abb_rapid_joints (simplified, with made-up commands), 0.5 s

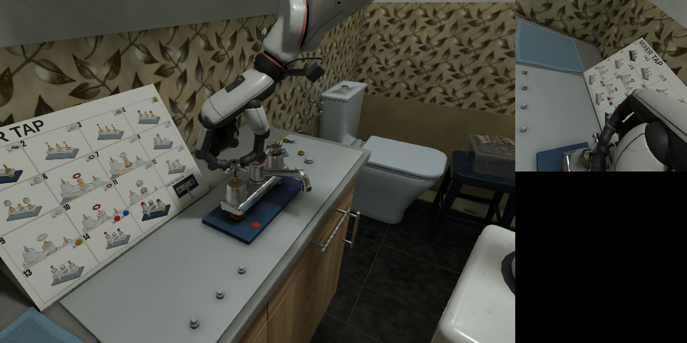R joints -6 12 110 32 50 -95, 592 177 148, 1 0 -100, 53 85 1, 11, tips 25 43 155, 25 86 157, 9 64 89, -15 60 80, -31 60 72. Torso joints 520. Base. Camera 192 515 453, 60 -61 -52, -72 -69 -2
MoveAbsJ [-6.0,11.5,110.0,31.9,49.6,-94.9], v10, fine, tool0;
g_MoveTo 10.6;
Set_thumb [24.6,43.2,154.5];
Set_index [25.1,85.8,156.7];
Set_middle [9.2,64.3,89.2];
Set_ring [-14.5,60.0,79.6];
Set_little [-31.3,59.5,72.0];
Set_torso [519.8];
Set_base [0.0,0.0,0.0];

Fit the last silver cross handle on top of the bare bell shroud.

MoveAbsJ [-5.7,13.1,110.4,33.8,48.7,-96.7], v40, fine, tool0;
g_MoveTo 0.0;
Set_thumb [25.5,52.4,151.4];
Set_index [26.5,76.8,152.7];
Set_middle [9.2,64.4,89.3];
Set_ring [-14.8,60.4,79.4];
Set_little [-30.3,58.8,72.7];
Set_base [0.0,-0.1,0.0];
